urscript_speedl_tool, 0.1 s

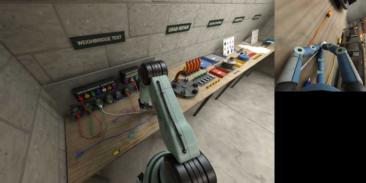R 243 701 519, 78 58 25, 54 -39 -75, 10, tips 0 -11 146, 12 7 147, -10 9 147. Base. Camera 1567, 0 69 72, 100 0 0

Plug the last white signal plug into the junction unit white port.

speedl(in_tool([0.000, 0.000, 0.000, 0.00, 0.00, 0.00]), a=5)
rq_move(251)
set_thumb([0.000, 0.016, -0.003])
set_index([-0.013, -0.008, 0.000])
set_middle([0.000, 0.000, 0.000])
set_base([0.000, 0.000, 0.00])
